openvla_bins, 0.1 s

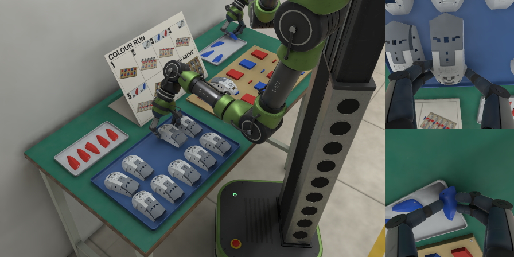R 198 -466 1942, -4 72 69, 87 -32 38, 20, tips 0 -19 129, 12 18 130, -12 18 131. L -98 5 1433, 3 72 69, -74 48 -47, 55, tips 0 36 145, 12 -36 146, -12 -37 146. Base. Camera 1050, 0 -71 -70

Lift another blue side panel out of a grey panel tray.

128 130 130 128 128 128 34 128 128 128 128 128 128 128 128 128 128 128 128 128 128 128 82 128 128 128 128 128 128 128 128 128 128 128 128
